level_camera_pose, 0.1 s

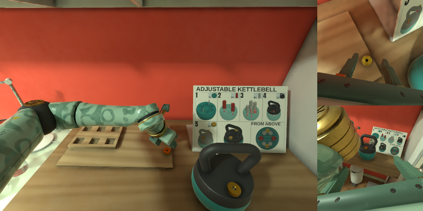R 322 220 -218, -23 19 95, 89 -35 28, 110. L 38 416 400, 32 87 38, 76 0 -65, 56. Base. Head 22 31. Camera 503, 0 52 86, 100 0 0
R581555196477519595589465528110 L510604350532587538576500435056 B500500500 E500500

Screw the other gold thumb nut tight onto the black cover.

L509608351532587538576500435056
